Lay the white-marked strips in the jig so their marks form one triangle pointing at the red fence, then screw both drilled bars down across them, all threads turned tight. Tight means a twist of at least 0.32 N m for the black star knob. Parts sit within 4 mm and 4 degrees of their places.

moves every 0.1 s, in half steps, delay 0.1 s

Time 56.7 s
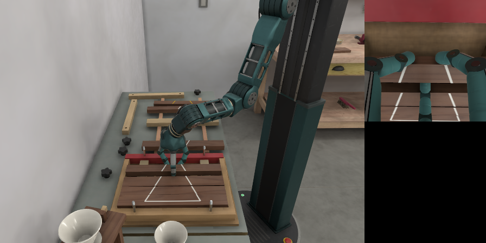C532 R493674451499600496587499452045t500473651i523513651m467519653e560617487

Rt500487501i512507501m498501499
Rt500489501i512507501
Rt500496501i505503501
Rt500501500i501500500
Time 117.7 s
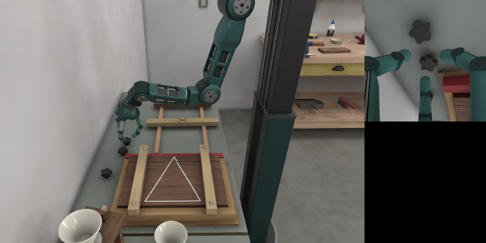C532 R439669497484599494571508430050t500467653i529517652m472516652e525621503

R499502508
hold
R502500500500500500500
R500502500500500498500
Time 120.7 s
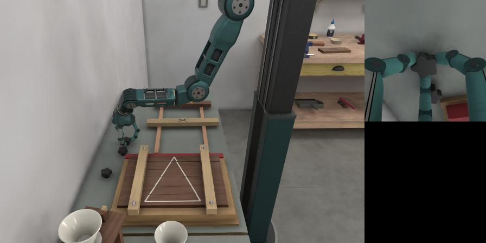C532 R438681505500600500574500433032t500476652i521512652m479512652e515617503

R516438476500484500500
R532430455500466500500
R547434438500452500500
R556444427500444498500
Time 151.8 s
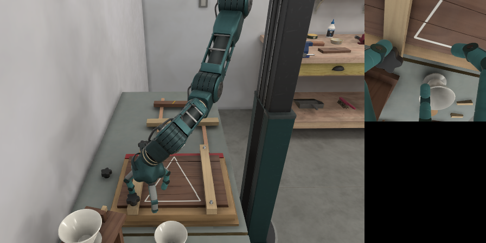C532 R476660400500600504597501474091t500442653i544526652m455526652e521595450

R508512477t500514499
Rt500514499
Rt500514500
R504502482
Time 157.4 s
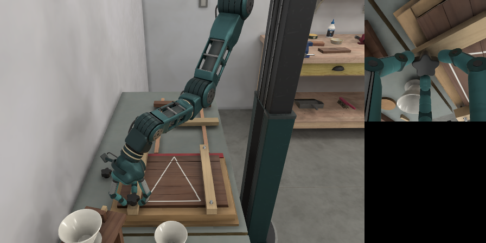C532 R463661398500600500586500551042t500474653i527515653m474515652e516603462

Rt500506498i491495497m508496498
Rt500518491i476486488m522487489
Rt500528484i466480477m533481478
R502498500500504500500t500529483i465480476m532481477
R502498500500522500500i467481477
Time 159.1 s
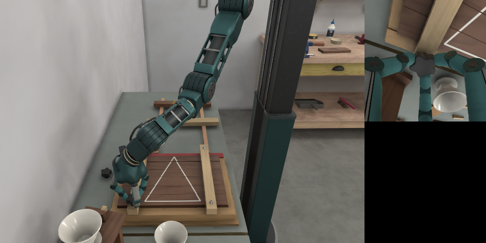C532 R464661399500600501599500487030t500475651i519511650m481511650e515594452

R496496498498508500500t500508497i492495496m508495496
Rt500499500i501500500m499500500
Rt500499500m499501500
Rt500499500i501501500m498501500
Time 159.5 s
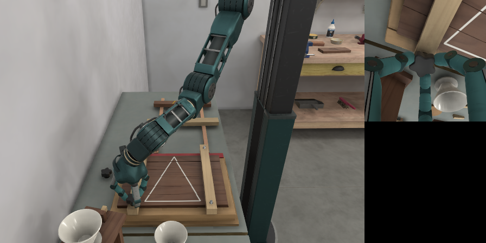C532 R464661398499600500599501487032t500473652i520511651m481511650e515594452

R494498501t500499500i501501500m498501500
Rt500496500i504503500m496503500
Rt500496500i506504501m494504501
Ri507504501m493504501
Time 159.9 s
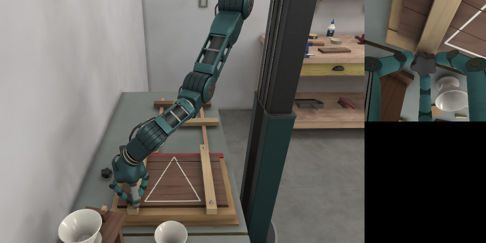C532 R464661398500600500599500484038t500471652i523513651m477513651e515593452

Rt500498500i504502501m496502501
Rm498501501
R500492500t500499501
R500484500
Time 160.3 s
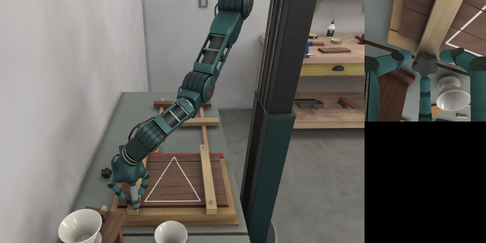C532 R463661398499600500599500484050t500467652i529517652m471517652e514593452

R500478500
R502476500
R502484500
hold
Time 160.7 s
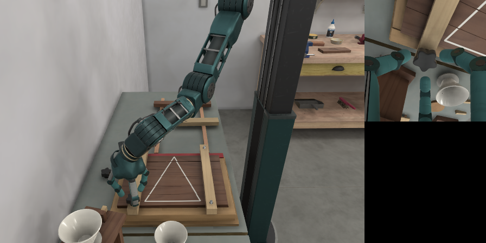C532 R463656398499600500599501484050t500467653i529517652m471517652e515594452

hold
hold
R487498515493502507500
R475498537483502516500
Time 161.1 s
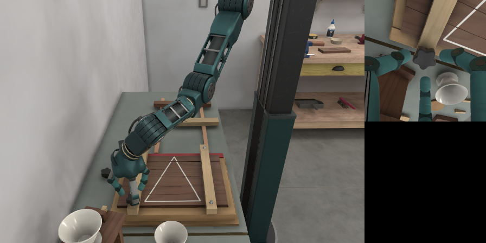C532 R463656398499600499599501484050t500467653i529517652m471517652e515594452

R464502562476504524500
R454500581473506531500
R445502594475508529500
R439508596482508522500
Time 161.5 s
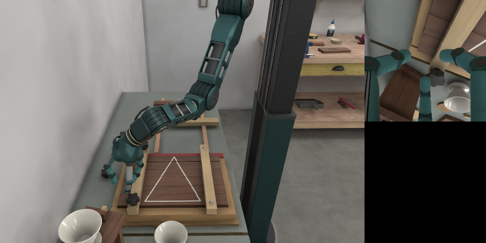C532 R452655414478596480596517478050t500467653i529517652m471517652e522612473

R435512597491508511500
R433514595500510500500
R433516595511510487500
R433518593520508476500
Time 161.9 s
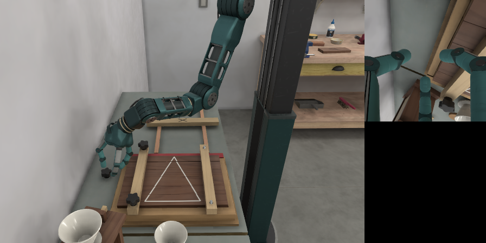C532 R440658432474594479594519472050t500467653i529517652m471517652e521616482

R436524583525508467500
R444530568527506465500
R464534544520504474500
R482534522511502487500
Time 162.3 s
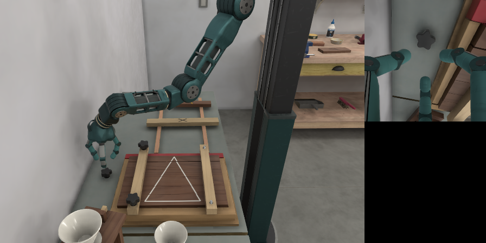C532 R428664449497600497595502469050t500467653i529517652m471517652e505607481

R497522508
hold
R502500500
R500500500500500500500
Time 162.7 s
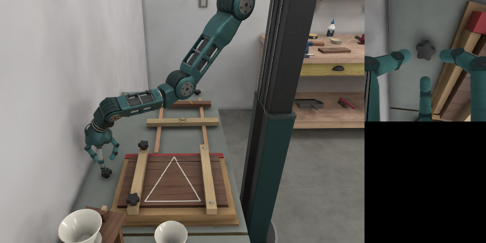C532 R427668451500600500595500469050t500467653i529517652m471517652e500603479

hold
R498502500
R500512500
R500522500
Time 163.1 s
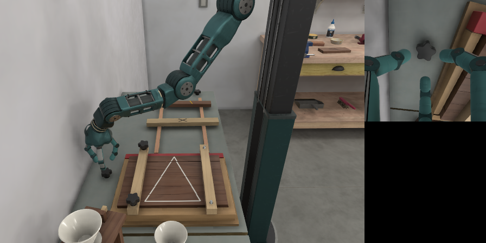C532 R427668451500600500595500469050t500467653i529517652m471517652e500603479

R500532500
R500536500
R500538500
R500534500
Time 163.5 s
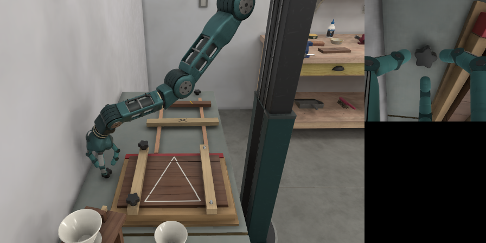C532 R427676451500600500595500469050t500467653i529517652m471517652e498601478

R500526500
R500518500
R500510500
hold
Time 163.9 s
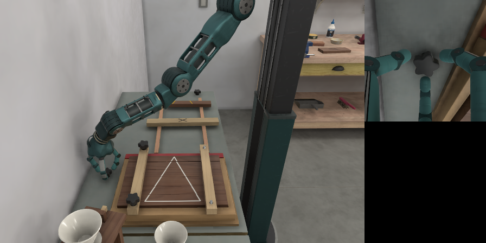C532 R427680451500600500595500469050t500467653i529517652m471517652e497599477

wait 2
Rt500506499i497498500m504498500
R500502500
Rt500505500i497498500m504498500
Rt500504500i497498500m504498500
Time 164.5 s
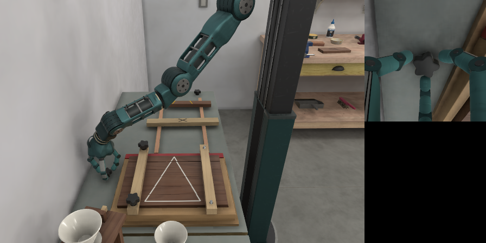C532 R427681451500600500595500469044t500471652i527515652m474515652e496599477

Rt500504500i497498500m504498500
Rt500505500i497498500m504498500
Rt500504500i497498500m504498500
Rt500501500i500500501m501500500
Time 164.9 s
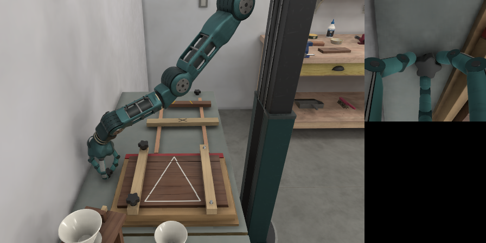C532 R427681451500600500595500469035t500476653i523514652m477513653e496599477

Rt500505498i493496498m508496497
Rt500511495i486492493m515492493
Rt500515493i481489490m520489490
hold
hold
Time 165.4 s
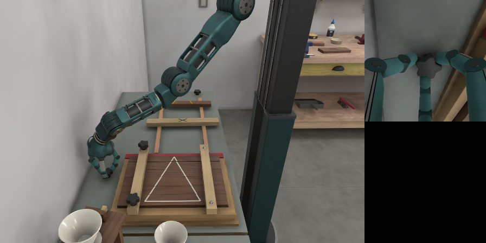C532 R427681451500600500595500469032t500478652i522513652m479512652e496599477

Rt500511496i485491493m515491493
hold
Rt500511495
hold
R500488500t500509496i488493494m512493494
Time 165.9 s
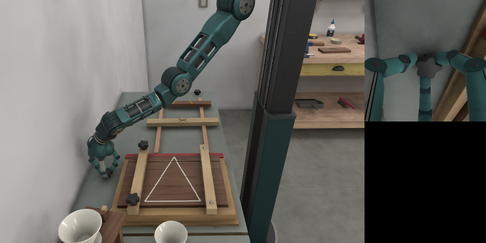C532 R427681451500600500595500469032t500478652i522513652m479512652e496599477

R502466498
R517448490500494500500
R544440478500482500500
R569440463500470498500t500510495i485492493m514492493
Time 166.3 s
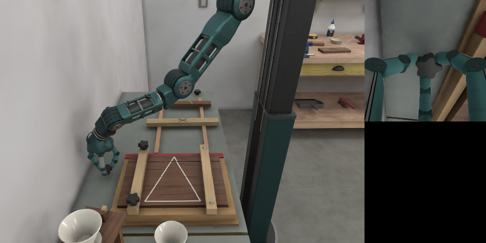C532 R428675450500600500595500470032t500478652i522513652m479512652e500603479

R586444454500464498500t500512495i483491492m516491492
R593452449500460498500t500513494i482490491m518490491
R595460449500458498500
R595466447500458498500
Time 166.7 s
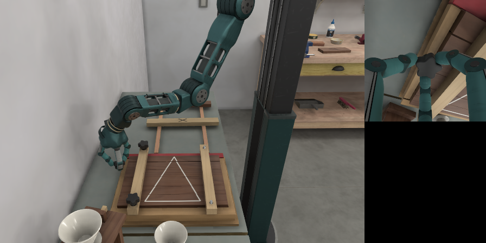C532 R447662440500600500600500499032t500478651i522513652m479512652e517614481

R597474446500456498500
R599480446500456498500
R601484444500456498500
R601486444500456498500
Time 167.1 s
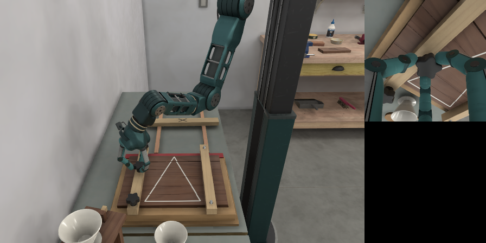C532 R466657430500600500596500527032t500478651i522513652m479512652e525617482

R601490444500456498500
R599490444500456500500
R599490446500456500500
R599488446498456498500
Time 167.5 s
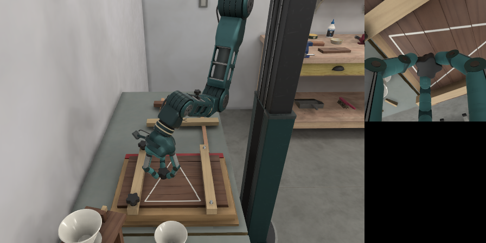C532 R490654417500600501580500560032t500478651i522513652m479512652e535619481

R601490444498456498500
R599492444500458498500
R595496447500458500500
R584504454500464500500
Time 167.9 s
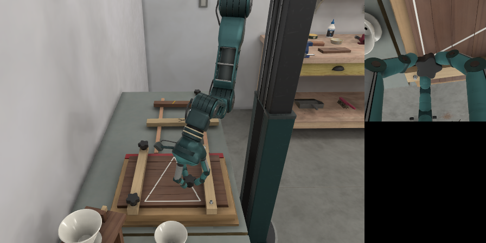C532 R509652406500600501560500580032t500478651i522513652m479512652e539618478

R561514468500474498500
R536518480500484498500
R513510493
hold
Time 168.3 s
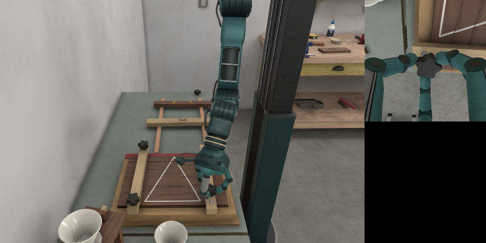C532 R523654399499600501542499591032t500478651i522513652m479512652e542618476

R498498500498500498500
R500500500
hold
R500504500t500513495i482490491m518491491
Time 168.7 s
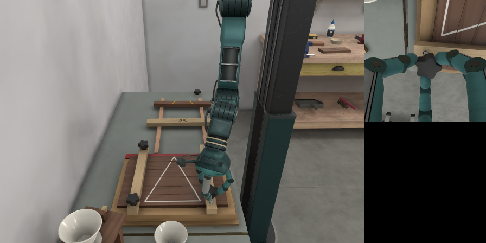C532 R523654399500600500542500591032t500478651i522513652m479512652e542618476

R500510496498500500500m518491491
R500516496498498498500m518491491
R500518496498498498500i481490491m518491491
R500518498m518491491
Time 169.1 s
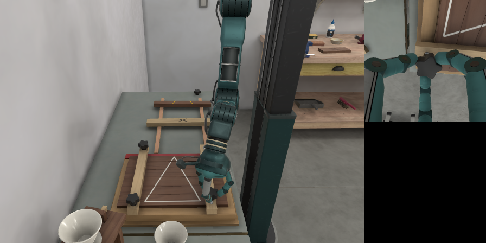C532 R523657398501600499541500591032t500478652i522513652m479512652e542618477

R500516500m518491491
R500512502m519491491
R500506500m519491491
Rm519491491
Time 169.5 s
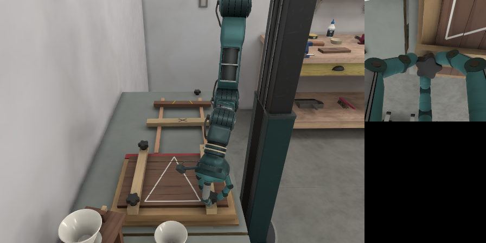C532 R523660398501600499541501591032t500478652i522513651m479512652e542618477

Rm519491491
Rm519491491
Rm519491491
R500500500500502500500m519491491
R498500500500520500500m519491491
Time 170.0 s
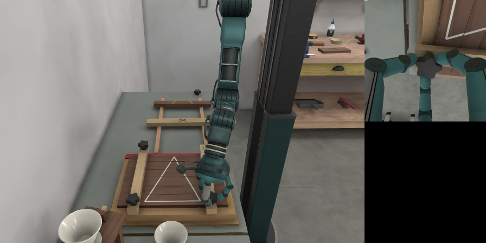C532 R523660398501600499541501591032t500478652i522513652m479512652e542618477

R498500500500544500500m519491491
R498500502500570500500m519491491
R498500502500592500500m519491491
R498500502500602500500m519491491
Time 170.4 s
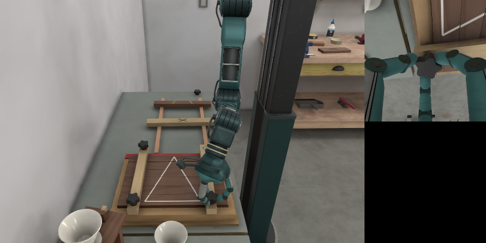C532 R523660398501600499566501575032t500478652i522513652m479512652e544618476

R498500502500602500500m519491491
R498498502500582502500m519492491
R498496502500558502500m519492491
R500496500500530500500t500511495i484491492m517493492
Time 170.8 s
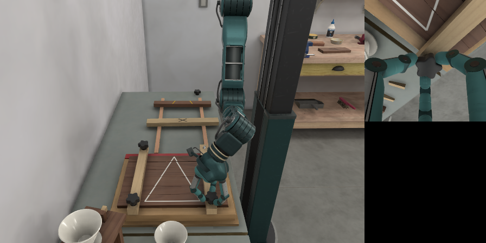C532 R522660399499600499599501515032t500478652i522513652m479512652e545614467

Rt500512495i482490492m518492492
Rt500513494i481490491m519492491
R500496500500500500500m519492491
Rm519492491
